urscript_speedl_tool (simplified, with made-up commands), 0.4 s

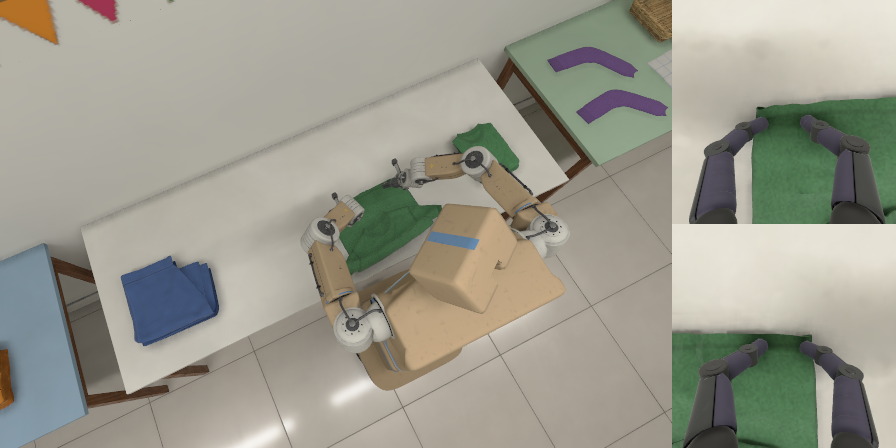R 201 1495 703, -18 91 38, 90 0 43, 37, tips 0 -27 146, 0 27 146. L -30 1496 563, -22 91 36, 86 0 51, 38, tips 0 28 146, 0 -27 146. Base. Camera 1512, -2 94 33, 100 2 0

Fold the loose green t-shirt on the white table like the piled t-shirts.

right: speedl(in_tool([0.000, 0.001, 0.006, 0.00, 0.00, 0.00]), a=5)
right: rq_move(179)
right: set_thumb([0.000, 0.000, 0.000])
right: set_index([0.000, 0.000, 0.000])
left: speedl(in_tool([-0.001, 0.000, 0.008, 0.00, 0.00, 0.00]), a=5)
left: rq_move(178)
left: set_thumb([0.000, 0.000, 0.000])
left: set_index([0.000, 0.000, 0.000])
set_base([0.000, 0.000, 0.000])
